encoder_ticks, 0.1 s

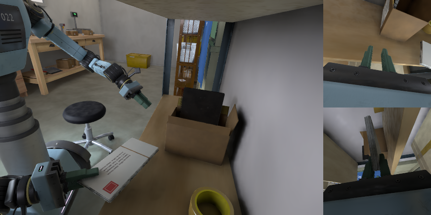R joints -13 49 -30 100 -117 -29 62, 421 -296 679, 95 30 -1, 1 -5 -100, 14. L joints 38 29 -61 99 13 -50 -131, 550 58 723, 74 -36 -57, -37 -92 9, 23. Torso joints 159. Camera 560 -609 1041, 8 89 -44, 100 -6 6
1895,2607,1709,3189,722,1719,2759,14,2486,2373,1357,3179,2195,1483,558,23,159

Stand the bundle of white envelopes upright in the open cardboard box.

1796,2504,1846,3293,828,1785,2494,0,2486,2373,1357,3181,2195,1482,558,23,158
